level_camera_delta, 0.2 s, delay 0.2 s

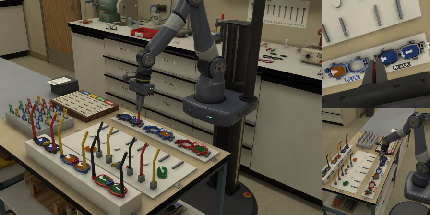R -96 637 1416, -14 98 -15, -74 0 67, 4. Base. Camera 730, 0 41 91, 100 -1 0

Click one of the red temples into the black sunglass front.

R500497500500500500496
